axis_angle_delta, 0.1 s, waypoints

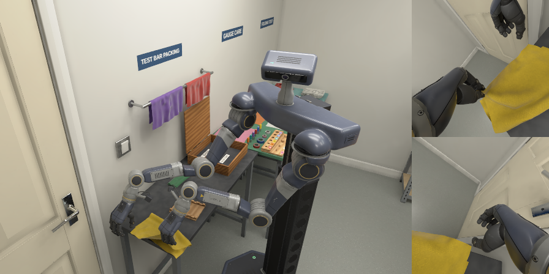R 680 -163 869, -7 -4 -100, 89 45 -8, 36, tips 15 21 124, 21 73 126, 4 72 125, -13 73 121, -28 75 109. L 528 -29 875, -7 -2 -100, -96 -26 7, 0, tips 13 -46 124, 22 -51 126, 6 -51 127, -13 -47 122, -28 -49 109. Base. Camera 779 798 1831, -39 -78 -48, -90 44 1

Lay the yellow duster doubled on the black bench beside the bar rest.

right position: -1.2 -1.2 -0.7; rotation: -0.44 0.88 0.15 5.1; gripper: 4.2; thumb: 0.0 -0.4 0.0; index: 0.0 0.4 0.0; middle: 0.0 0.4 0.0; ring: 0.0 0.4 0.0; little: 0.0 0.4 0.0
left position: 0.0 0.1 0.0; rotation: -0.16 -0.17 0.97 0.6; gripper: 0.1; thumb: 0.7 -3.8 -2.2; index: -0.5 2.4 -1.2; middle: -0.1 1.4 -0.9; ring: 0.0 0.0 0.0; little: 0.0 0.0 0.0
base: 0.0 0.0 0.0
